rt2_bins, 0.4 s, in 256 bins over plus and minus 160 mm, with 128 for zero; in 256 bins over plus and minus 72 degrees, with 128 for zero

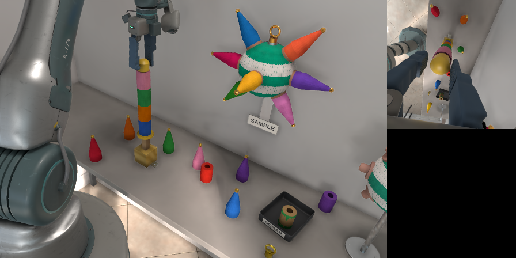R 597 238 411, 0 0 -100, 100 -7 0, 50. Base. Camera -108 -385 799, 70 43 -57, 56 -83 7

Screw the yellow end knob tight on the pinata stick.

0 122 141 128 127 128 210 115 128 128 128
